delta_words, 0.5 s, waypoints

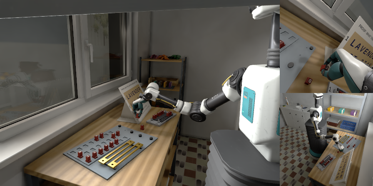R -8 449 1154, 0 100 0, -82 0 58, 6, tips 15 30 124, 16 58 125, 6 44 70, -10 41 62, -21 40 55. Base. Camera 544, 0 25 97, 100 -2 0

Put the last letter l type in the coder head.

R right 150 up 4 away 152 cw 1 close 6t501503499i501496500m500500500r500499501l500500500 B500500500
